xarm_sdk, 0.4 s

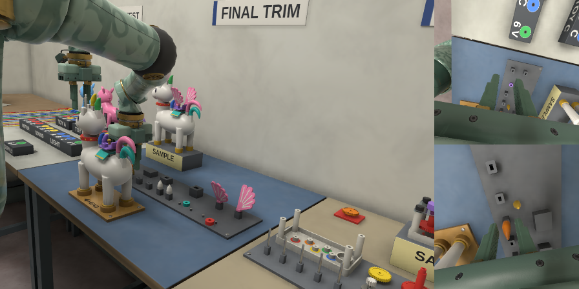R 497 64 42, 0 0 -100, 100 -7 0, 28. L 482 289 181, 0 0 -100, 100 -7 0, 25. Base. Camera -50 -652 355, 77 59 -25, 62 -78 8
right.set_servo_cartesian([496.8, 64.3, 42.0, -179.9, 0.3, 86.1])
right.set_gripper_position(219)
left.set_servo_cartesian([482.1, 288.7, 180.9, 180.0, 0.1, 86.1])
left.set_gripper_position(196)
base.move(0.0, 0.0, 0.0)

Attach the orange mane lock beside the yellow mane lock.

right.set_servo_cartesian([496.3, 64.0, 38.5, -180.0, 0.2, 86.1])
left.set_servo_cartesian([482.0, 288.6, 181.0, 180.0, 0.1, 86.2])
base.move(-0.1, 0.0, 0.0)
